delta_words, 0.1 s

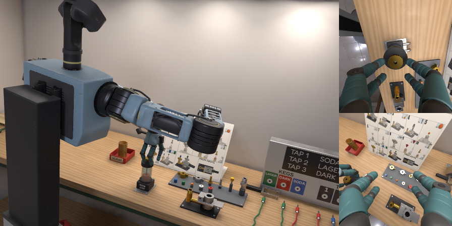R 193 595 1409, -5 77 64, 100 0 7, 72, tips 19 -44 131, 19 44 131, -19 44 131, -19 -44 131. L -4 714 1419, 0 100 0, 50 0 87, 41, tips 19 28 131, 19 -29 131, -19 -28 131, -19 28 131. Base. Camera 1730, 4 33 94, 99 -11 0

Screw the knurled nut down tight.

R right 0 close 1t500500500i500500500m500500500r500499499 L right 2 down 1 away 13 ccw 40 close 1t500500500i500500500m500500500r500500500 B500500500
